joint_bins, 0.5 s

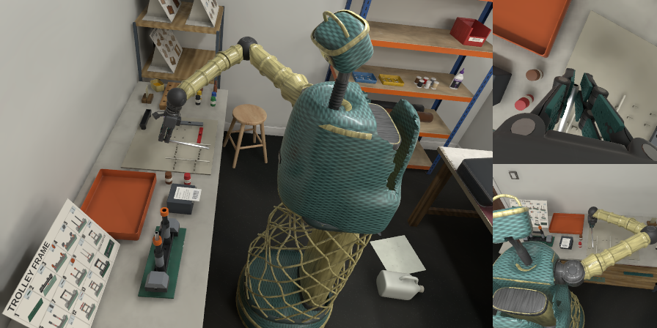R joints 100 60 69 116 77 66 51, 720 -283 199, 28 5 -96, 15 -99 -1, 13. Torso joints 722. Base. Camera 399 1040 1223, -5 -75 -65, -99 -2 10

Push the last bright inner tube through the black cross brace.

136 117 137 169 69 122 190 14 125 128 128 128
